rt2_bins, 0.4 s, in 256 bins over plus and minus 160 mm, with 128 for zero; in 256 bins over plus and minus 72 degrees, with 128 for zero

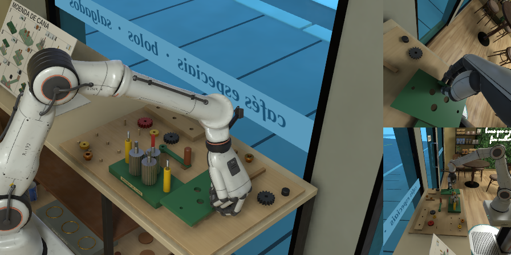R 561 -237 76, -2 39 -92, 6 -92 -39, 8, tips 21 52 176, 33 81 178, 8 82 177, -15 61 79, -31 60 72. Base. Camera -379 -1063 1176, 58 58 -57, 73 -68 5

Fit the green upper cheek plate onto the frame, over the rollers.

0 128 129 172 123 126 128 255 128 128 128 128 128 128 128 128 128 128 128 128 128 128 128 128 128 128
